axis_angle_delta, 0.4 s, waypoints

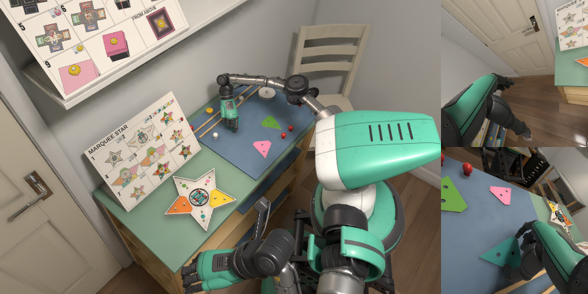R 510 -436 22, 1 -2 -100, -45 89 -2, 43, tips 16 7 120, 15 87 120, 6 44 74, -10 41 66, -21 39 59. L 382 371 427, 0 0 -100, -99 -16 0, 96, tips 15 12 123, 21 -106 124, 4 -106 125, -13 -107 122, -28 -104 102. Base. Camera 316 587 1158, 15 -61 -78, -97 -23 0

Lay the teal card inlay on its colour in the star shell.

right position: 0.0 -0.1 -0.7; rotation: -0.89 -0.27 0.36 0.1; gripper: 4.4; thumb: -0.1 -0.1 0.0; index: 0.0 0.0 0.0; middle: 0.0 0.0 0.0; ring: 0.0 0.0 0.0; little: 0.0 0.0 0.0
left position: 0.0 0.0 0.0
base: 0.0 0.0 0.0
